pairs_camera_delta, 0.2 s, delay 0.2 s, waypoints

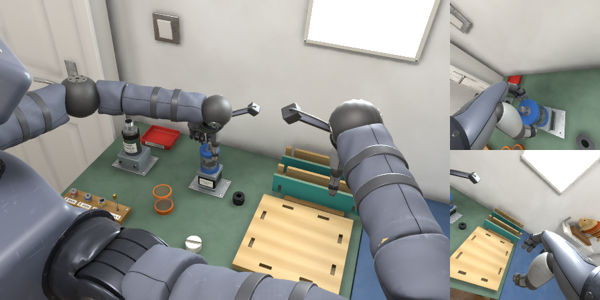R 218 53 757, -2 77 64, 49 -55 67, 56, tips 15 12 124, 24 83 125, 6 82 125, -10 40 66, -21 39 60. L -42 -5 1108, -2 77 64, 32 61 -73, 60, tips 15 -8 125, 24 -84 125, 6 -83 126, -10 -40 61, -22 -40 55. Base. Camera 849, 2 -77 -64

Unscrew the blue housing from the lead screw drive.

R: position x=-1 y=-1 z=+0 rotation rx=+0.0 ry=-0.3 rz=-0.4 thumb thumb_x=+0 thumb_y=+0 thumb_z=+0 index index_x=+0 index_y=+0 index_z=+0 middle middle_x=+0 middle_y=+0 middle_z=+1 ring ring_x=+0 ring_y=-1 ring_z=+0 little little_x=+0 little_y=-1 little_z=+0 | L: position x=-1 y=+1 z=+0 rotation rx=-1.2 ry=+41.4 rz=+33.9 grip=-1 thumb thumb_x=+0 thumb_y=-2 thumb_z=+0 index index_x=+0 index_y=+0 index_z=+0 middle middle_x=+0 middle_y=+0 middle_z=+0 ring ring_x=+0 ring_y=+0 ring_z=+3 little little_x=+0 little_y=+1 little_z=+5 | base forward=+0 left=+0 turn_left=+0.0
